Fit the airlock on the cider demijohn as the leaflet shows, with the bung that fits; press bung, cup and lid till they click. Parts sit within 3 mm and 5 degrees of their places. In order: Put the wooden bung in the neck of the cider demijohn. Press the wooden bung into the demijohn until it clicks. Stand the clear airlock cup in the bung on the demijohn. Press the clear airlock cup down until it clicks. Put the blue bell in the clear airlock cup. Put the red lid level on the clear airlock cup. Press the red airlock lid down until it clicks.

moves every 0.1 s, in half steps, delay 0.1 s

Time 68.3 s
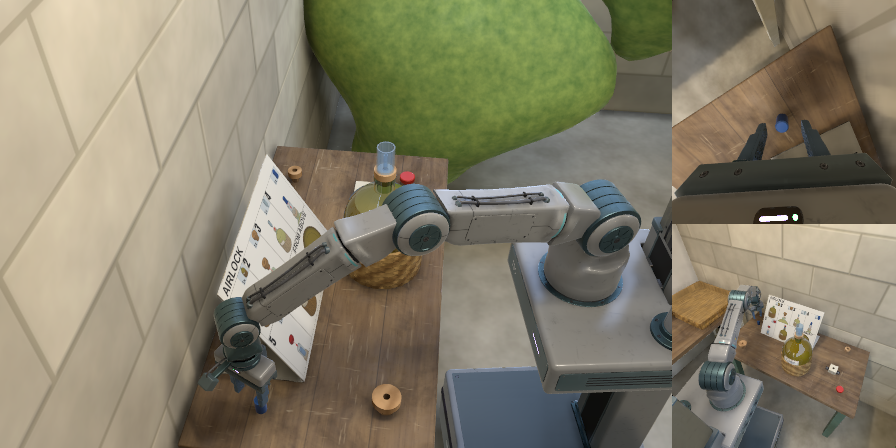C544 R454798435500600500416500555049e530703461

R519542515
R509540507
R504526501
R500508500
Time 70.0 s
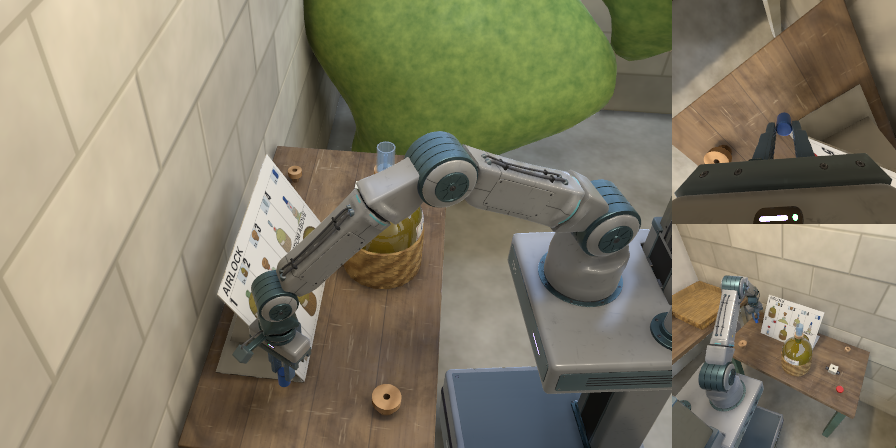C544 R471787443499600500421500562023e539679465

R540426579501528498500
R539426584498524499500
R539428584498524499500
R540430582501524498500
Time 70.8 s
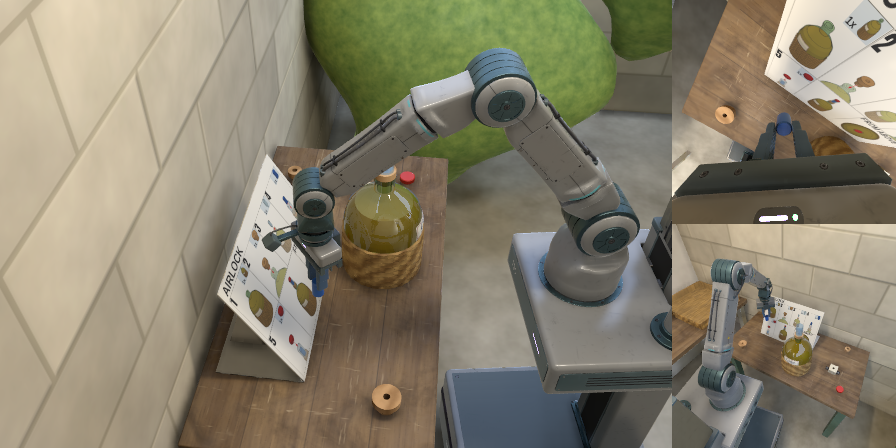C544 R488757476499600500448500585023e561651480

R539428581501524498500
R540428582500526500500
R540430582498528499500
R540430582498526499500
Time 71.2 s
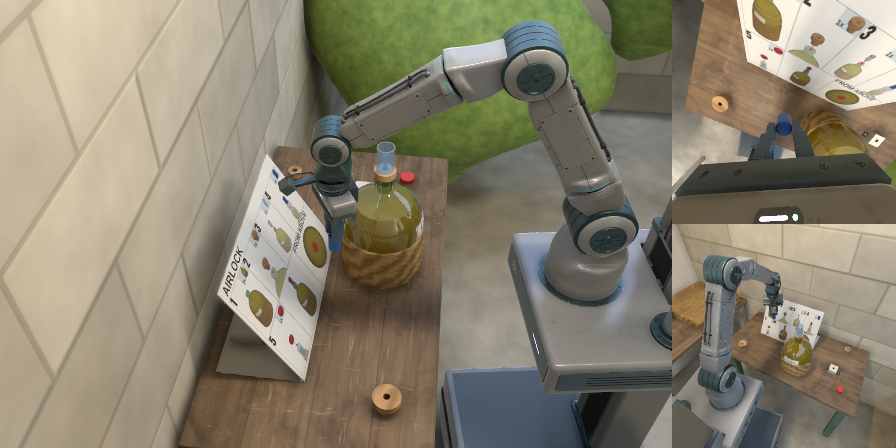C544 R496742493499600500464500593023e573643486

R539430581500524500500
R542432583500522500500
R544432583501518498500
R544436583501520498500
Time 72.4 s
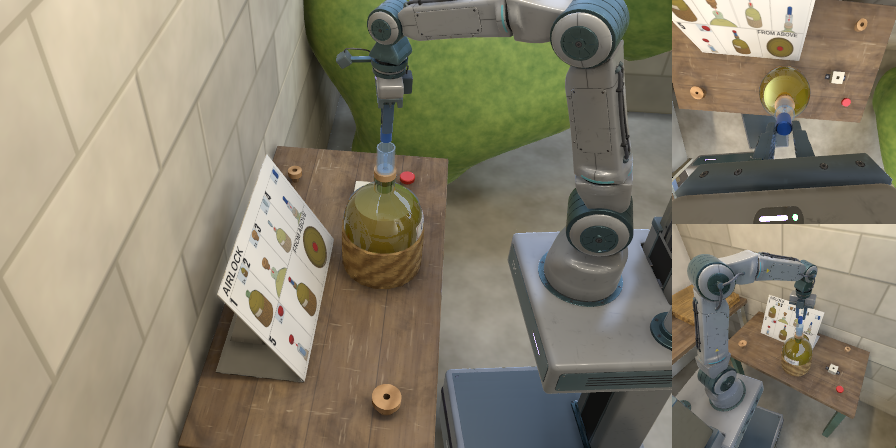C544 R522713540500600500497500600023e596635495

hold
R500518500
R498538499
R498548499
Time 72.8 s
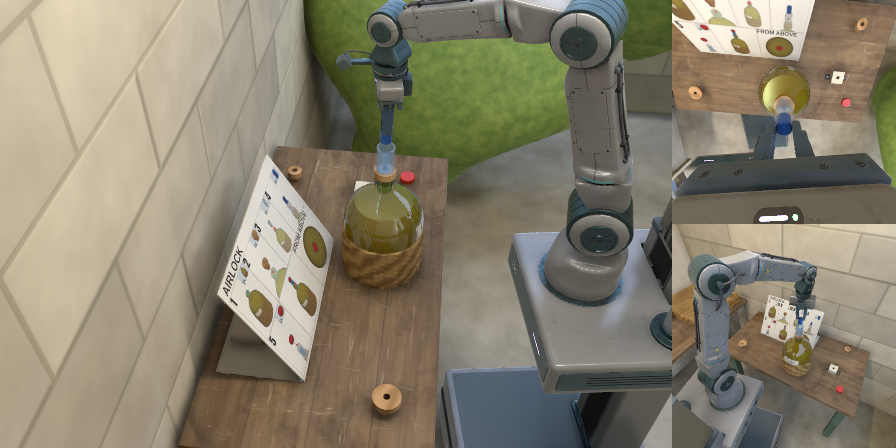C544 R522716540500600500496500600023e595635495

R500546500
R500538500
R500530500500500500510
R500516500500500500508
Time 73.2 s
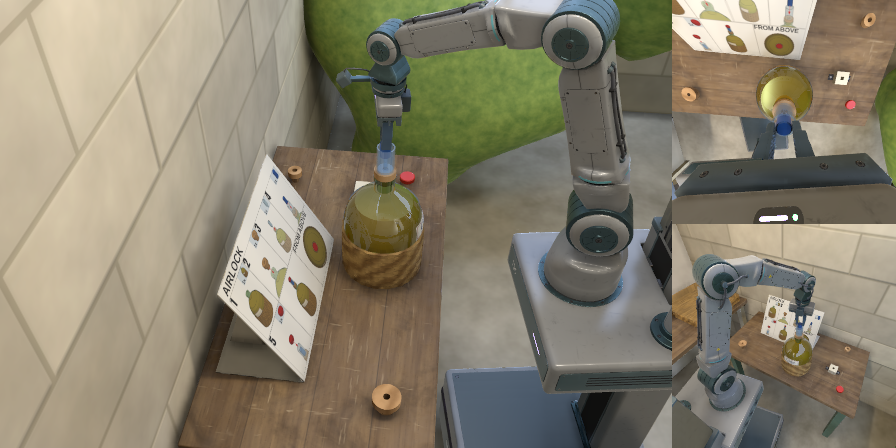C544 R521725540500600500496500600033e592636496

hold
hold
hold
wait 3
R500468503
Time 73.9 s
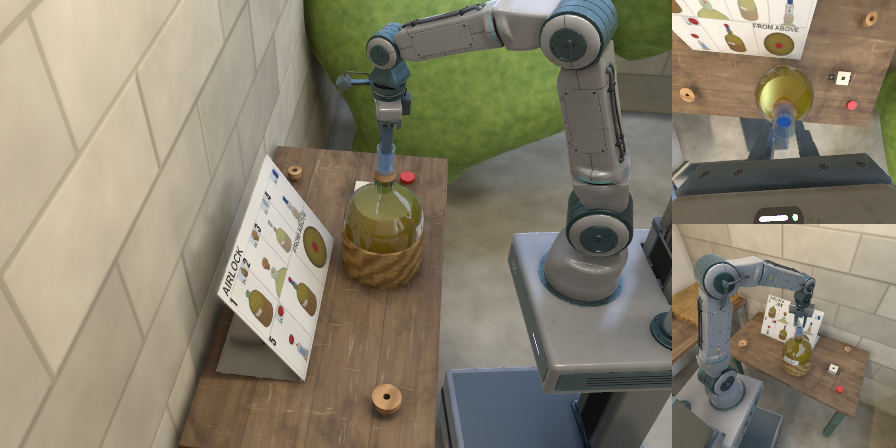C544 R521726540500600500496500600031e592636496

R503440510500500500507
R512446543
R519478576500500500504
R523520594
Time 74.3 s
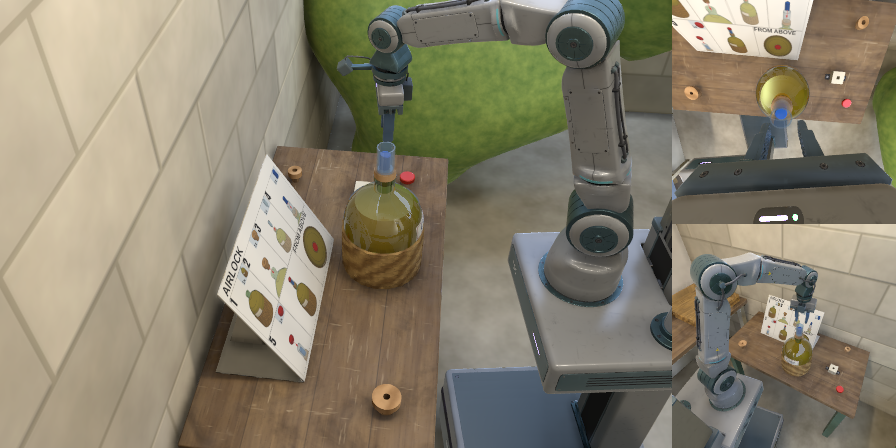C544 R523717545500600500496500600042e593636498

R523550591500502500504
R521570580
R519578573501500498503
R519582570
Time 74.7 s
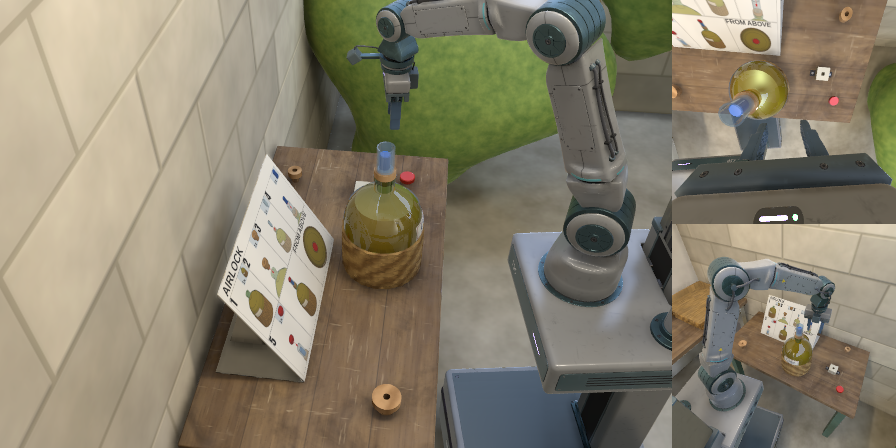C544 R527726561500600499497501600046e588638503

R517582566502500501503
R517582566
R518582568502500501503e459538549
R517584569
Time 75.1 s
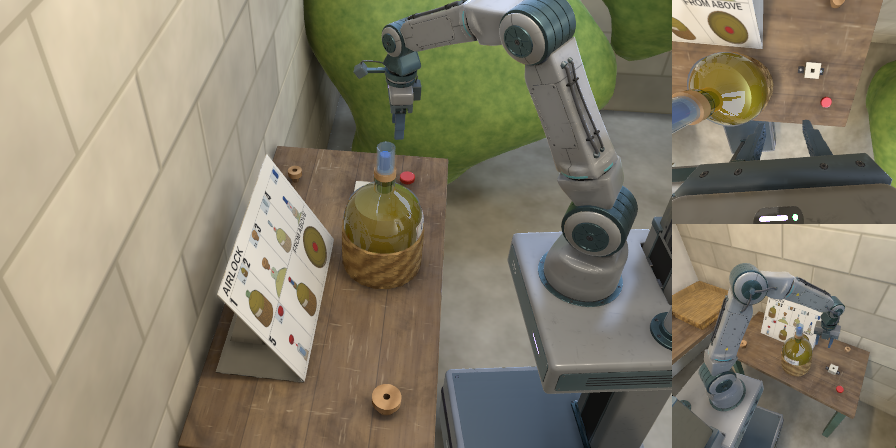C544 R531745577500600500497500600055e578646516

R516584568501500498503
R517582569
R518582568500500500503
R517582566
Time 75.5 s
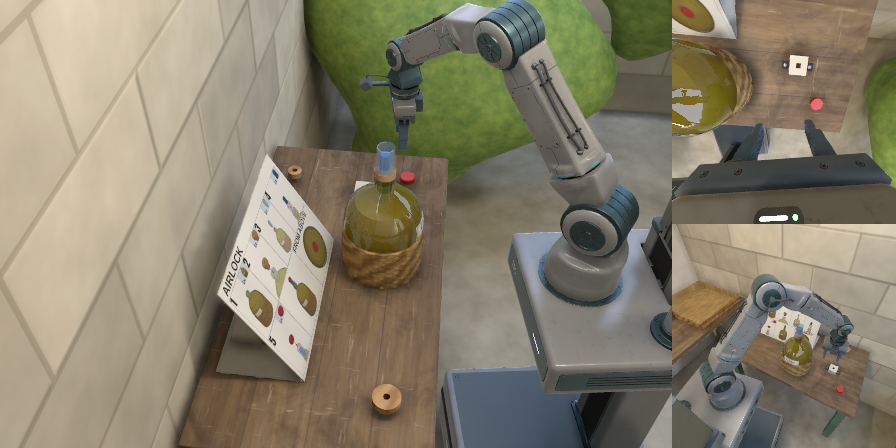C544 R534760590501600500497500600058e572654525

R516582568502500501500
R517584569
R517584566502500501505
R516588561
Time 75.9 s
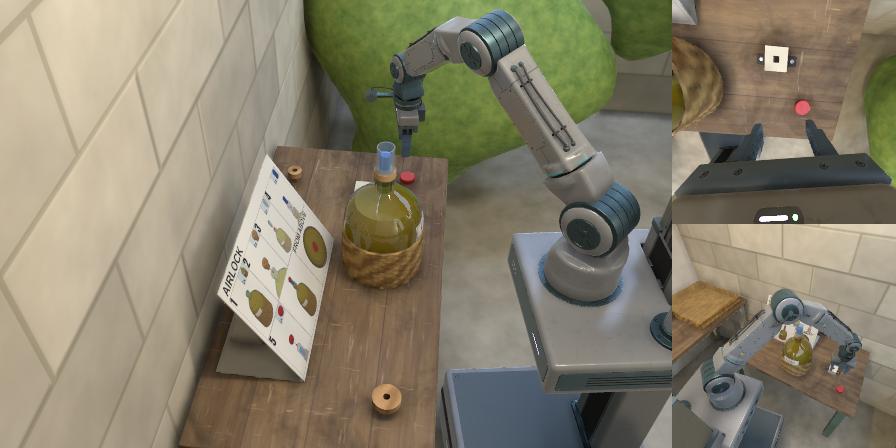C544 R538778604500600500497500600061e568667539

R513590551
R508588532
R503576512
R500546503
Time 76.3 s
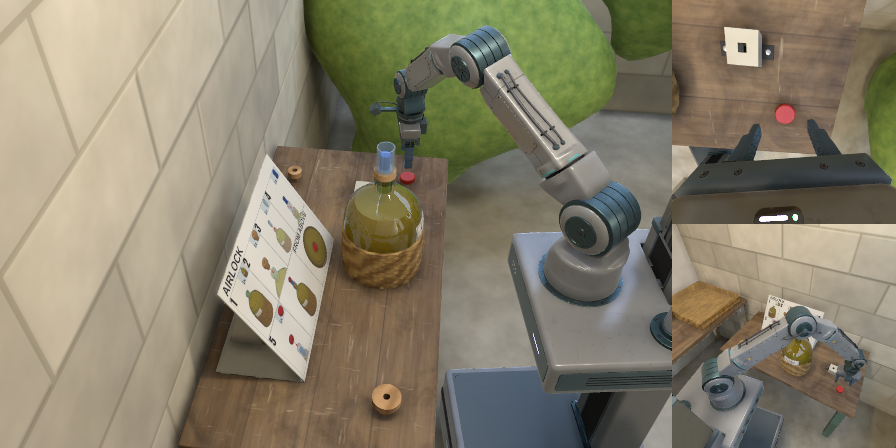C544 R541796614500600500497500600066e567681551

R500516500
hold
hold
hold
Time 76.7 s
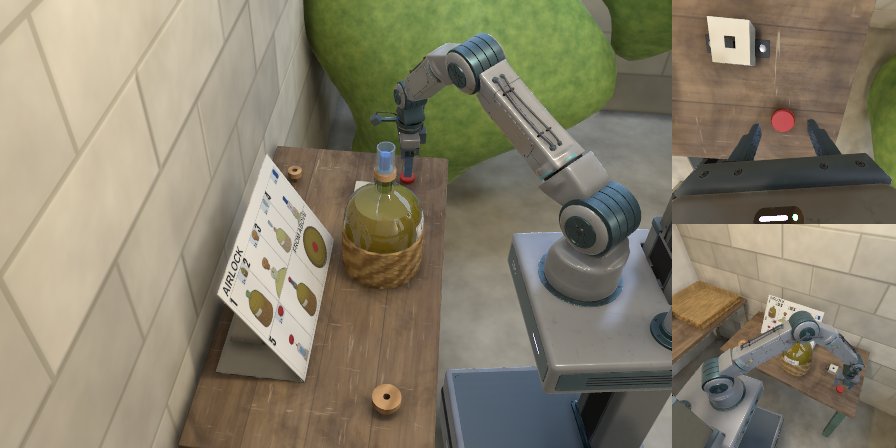C544 R541802615499600500497500600066e567685553

hold
R504520498500500500494
R510540497501500498486
R510548497
R504538498500500500500
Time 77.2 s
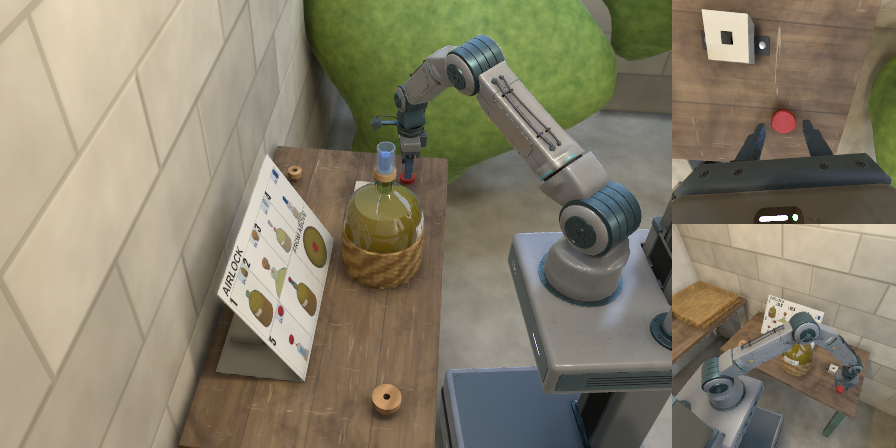C544 R542808614500600500497500600052e566689555

R501522498
R500508500
hold
R500500500500500500485
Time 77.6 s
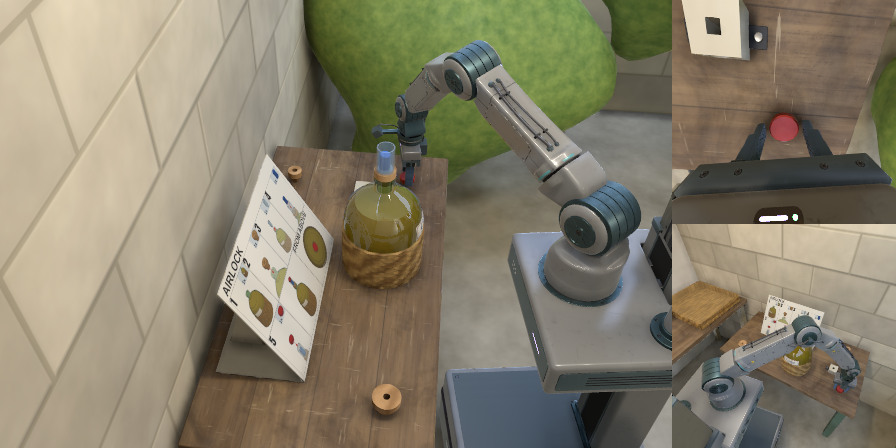C544 R542812614500600500497500600052e566690556

hold
hold
hold
R500494500500500500495
R500466500
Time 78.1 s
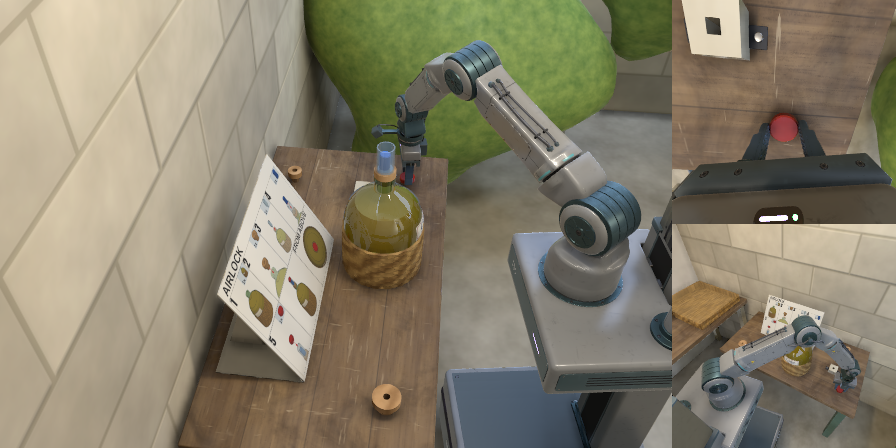C544 R542812614500600500497500600041e566691556

R501434498
R499406494e506440467
R495396486
R491394473
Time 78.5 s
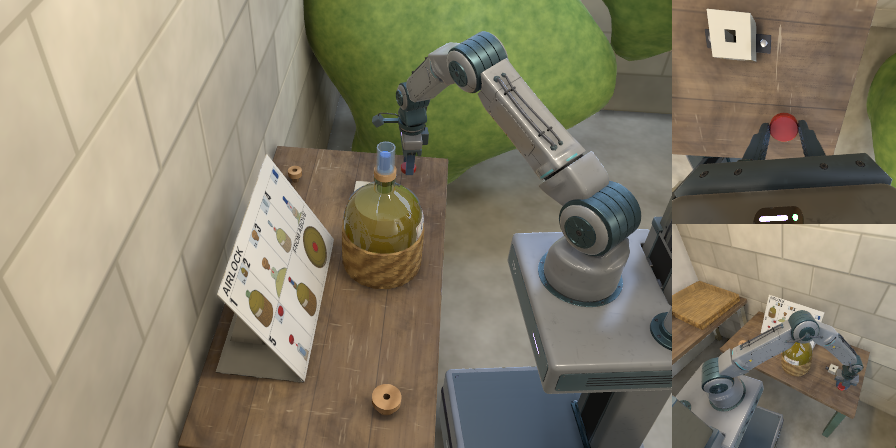C544 R542797614500600501497499600041e567679549

R489398459
R486404446
R484408439
R483412434
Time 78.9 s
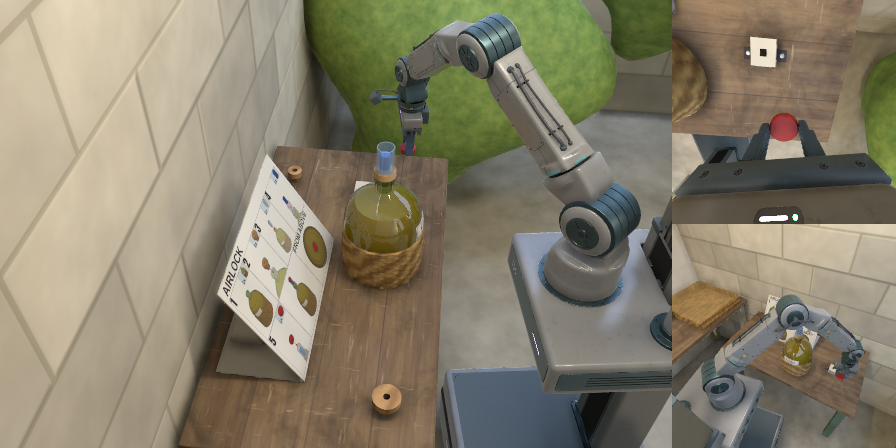C544 R540779606500600501497499600041e569667541

R482414432
R482414432
R482412435
R482412435
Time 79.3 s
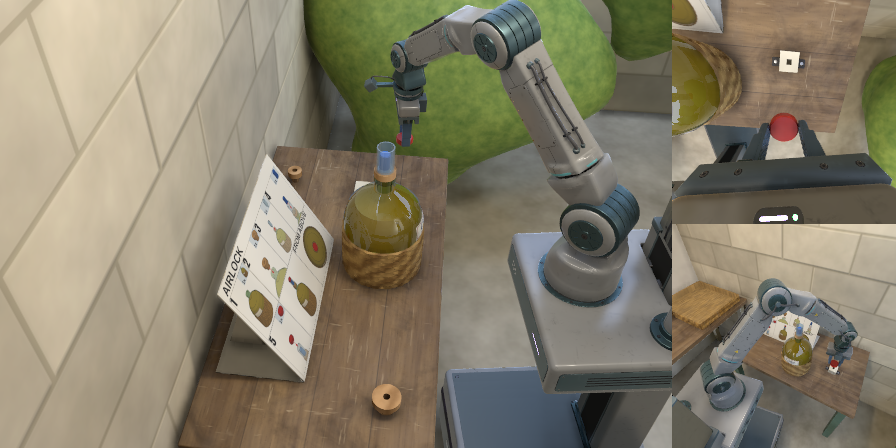C544 R536760592500600501497499600041e573654527

R480414434497500500500
R482414432
R483412434
R483414434
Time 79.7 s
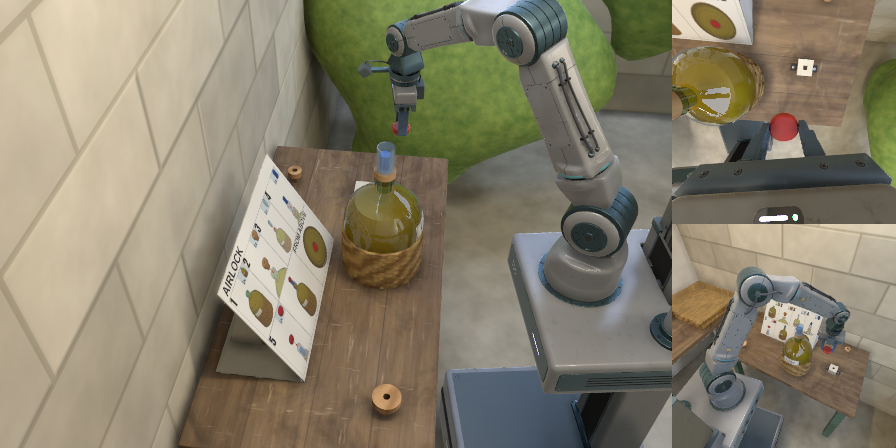C544 R532742579500600500497500600041e580645514

R480416431
R478424424
R476432418
R474450409
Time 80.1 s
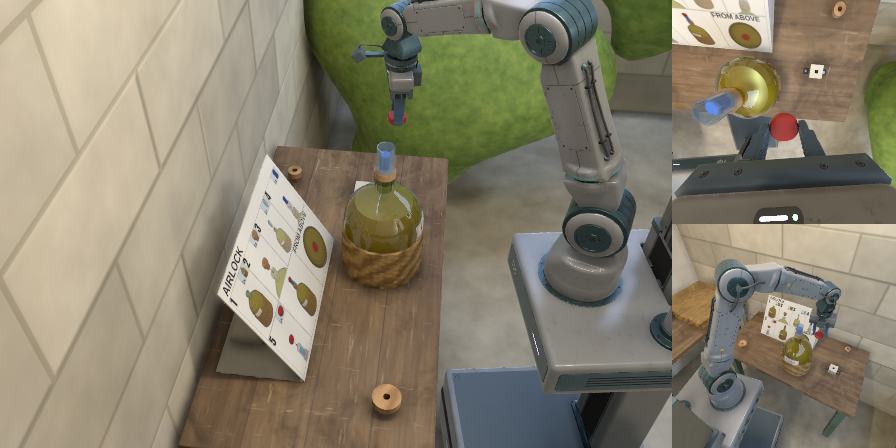C544 R528725564500600500497500600041e588639504

R474466403
R474484409
R479494426
R488502457
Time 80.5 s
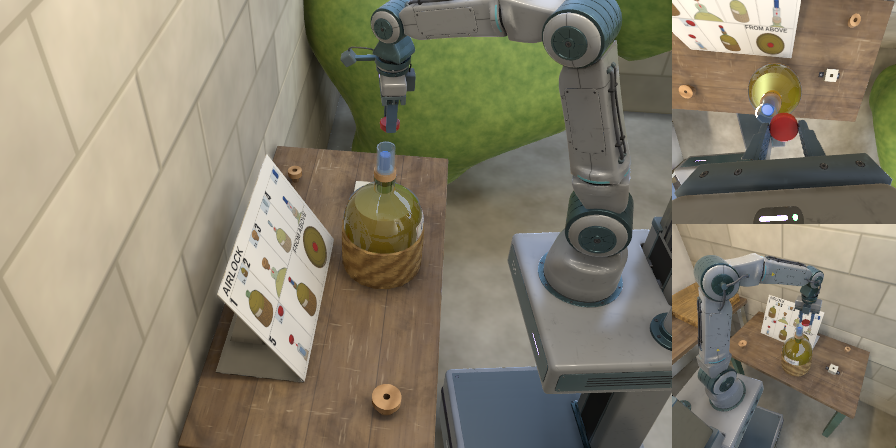C544 R523717545500600500497500600041e594636496

hold
R500500500
hold
R500504500
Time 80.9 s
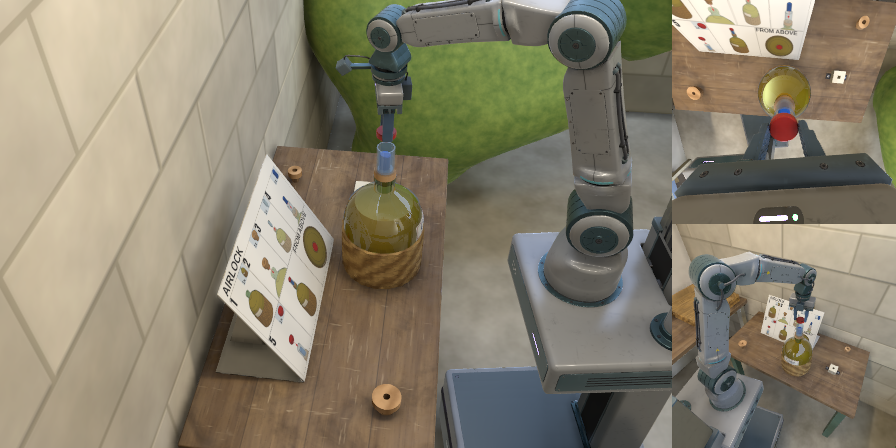C544 R522717540500600500497500600041e595635495

R498520499
R497538500
R497540500
R500530500
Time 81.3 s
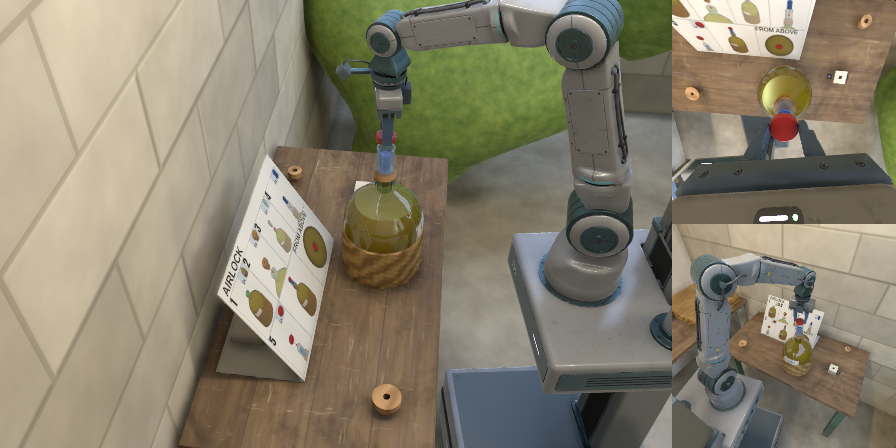C544 R521721540500600500497500600041e593636495

R501516498
hold
R500510500
hold
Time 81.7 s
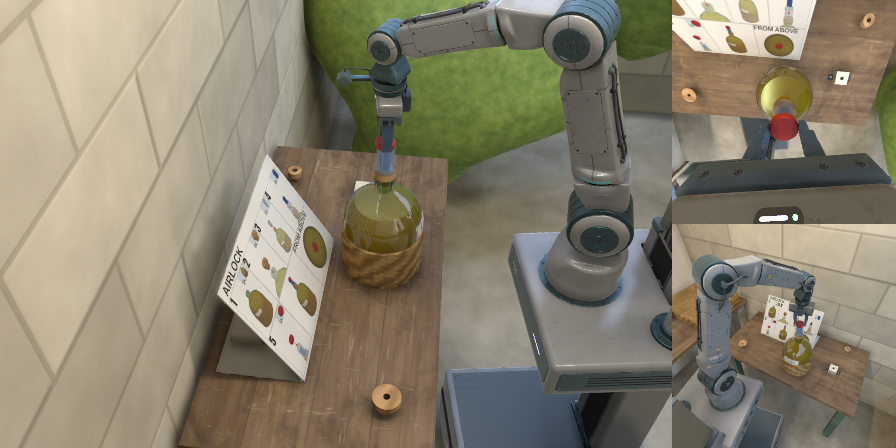C544 R521724540500600500497500600041e593636496

R498508499
R498502499
R498496499
R499494502
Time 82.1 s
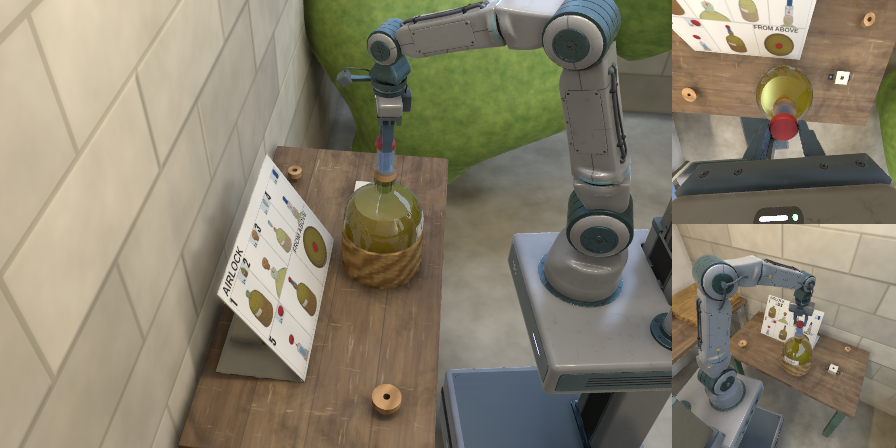C544 R521724540500600500497500600041e593636496

R500496503
R502504504
R502512501
R500510500
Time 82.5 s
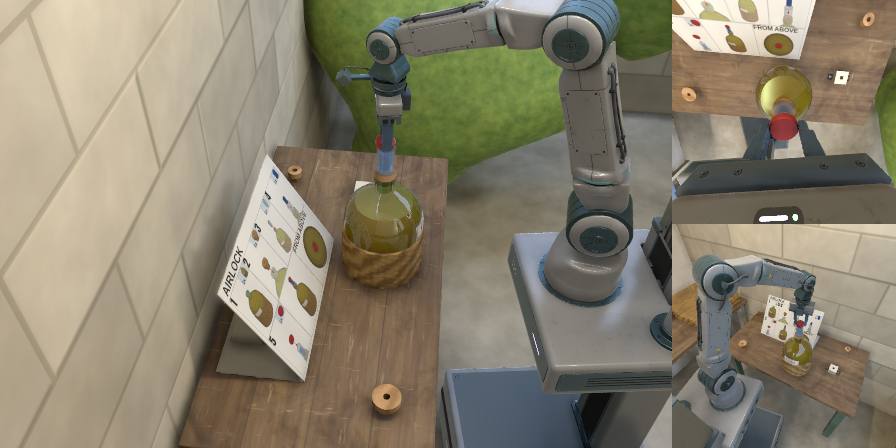C544 R521724540500600500497500600041e593636496

hold
hold
R498500499
R498494499
